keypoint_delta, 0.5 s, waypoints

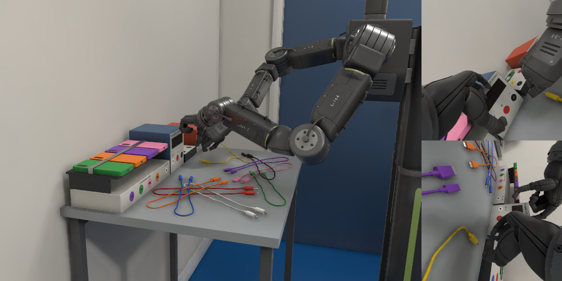R -9 385 1416, -45 82 36, -66 -4 -75, 6, tips 15 26 91, 15 53 92, 5 37 62, -8 33 55, -18 32 50. L -68 317 1331, -29 91 31, 62 43 -66, 44, tips 13 0 101, 13 -78 102, 6 -36 63, -8 -34 56, -17 -33 50. Base. Camera 1255, 0 24 97, 100 -1 0

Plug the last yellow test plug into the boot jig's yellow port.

R515553499481494496482494484t500499500i500500500m500500500r500500500l499500499 L500500501t500499500i500500500m500500500r500500500l500500500 B500500500
